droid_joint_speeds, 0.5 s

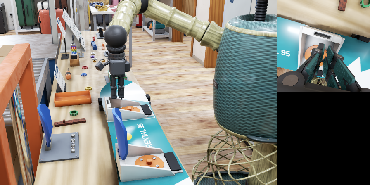R joints 113 19 77 107 110 80 -107, 628 105 128, 0 0 -100, 17 -99 0, 9. Torso joints 453. Base. Camera 570 1203 600, -2 -92 -39, -100 2 0

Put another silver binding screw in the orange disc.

[-0.06, 0.01, -0.06, 0.07, -0.09, -0.08, 0.05, 1.00, 0.000, 0.000, 0.000, 0.000]
